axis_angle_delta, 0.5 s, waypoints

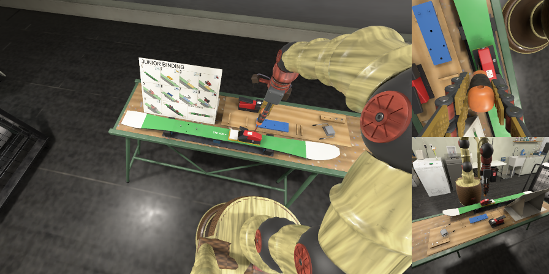R 499 19 247, -2 1 -100, -96 28 3, 31. Base. Camera 39 201 873, 46 6 -89, 14 -99 0

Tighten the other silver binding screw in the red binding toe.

position: 0.2 0.0 4.0; rotation: 0.00 -0.01 1.00 30.8; gripper: 2.2
base: 0.0 0.0 0.0
